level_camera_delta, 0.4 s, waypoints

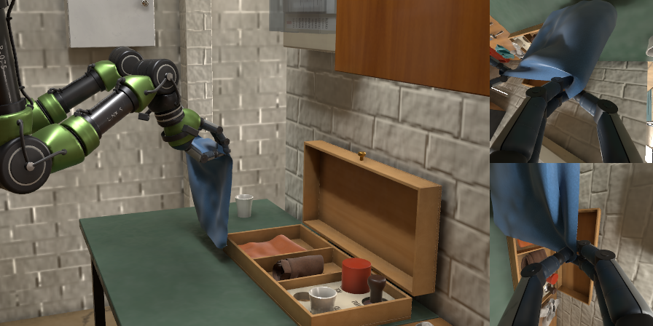R -54 294 1416, 71 49 52, 39 -87 29, 0, tips 0 -5 145, 12 2 148, -12 0 147. L -130 283 1616, 69 67 -27, 13 25 96, 0, tips 0 -1 144, 12 -3 148, -12 -3 147. Base. Camera 586, 0 23 97, 100 0 0

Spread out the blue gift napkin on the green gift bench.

R495535495501500499500t500524486i500479487m500481489 L490535500507507498500t500480487i500520489m500518490 B501500500
